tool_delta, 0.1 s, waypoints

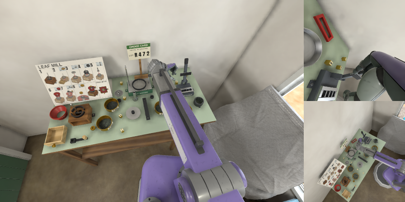R 160 683 665, 65 74 -16, 25 0 97, 24, tips 15 18 122, 15 77 123, 6 36 87, -9 31 79, -18 32 71. Base. Camera 842, 0 83 55, 100 0 0

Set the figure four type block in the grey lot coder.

R541539531500500501500t499500501i500500500m500501500r500500500l501500500 B501500500
